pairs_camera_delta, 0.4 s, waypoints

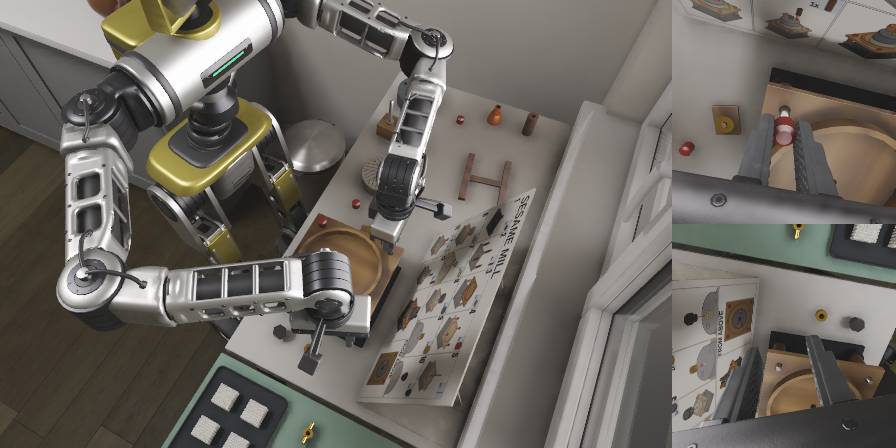R -3 181 834, 4 53 85, -100 -4 7, 38. L 109 34 1031, 4 54 84, -45 76 -47, 18. Base. Camera 1033, -3 -53 -85

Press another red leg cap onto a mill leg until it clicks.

R: position x=+0 y=+0 z=+0 | L: position x=-1 y=+9 z=+16 rotation rx=+0.1 ry=+0.0 rz=+0.1 grip=-17 | base forward=+0 left=+0 turn_left=+0.0
